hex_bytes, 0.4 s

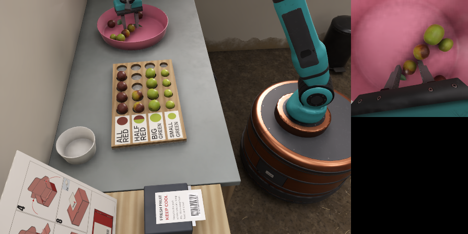R -196 690 1104, 0 100 0, -93 0 -38, 44. Camera 721, 0 77 64, 100 0 0

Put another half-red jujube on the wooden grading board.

8047FE8058008008009FF
